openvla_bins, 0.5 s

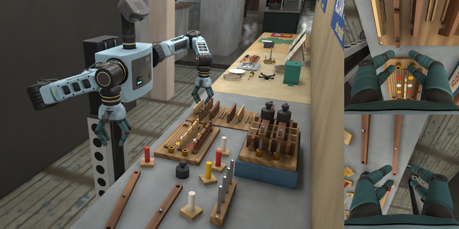R -194 84 1012, -1 92 40, -100 -3 5, 38, tips 19 -27 131, 19 27 131, -19 27 131, -19 -27 131. L 162 -74 1614, -1 92 38, 92 16 -36, 28, tips 19 22 131, 19 -22 131, -19 -22 131, -19 22 131. Base. Camera 693, 0 -92 -39

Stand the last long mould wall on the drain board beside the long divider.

128 128 128 128 128 128 87 128 128 128 128 128 128 128 128 128 128 128 128 152 112 201 128 129 126 63 128 128 128 128 128 128 128 128 128 128 128 128 128 128 128
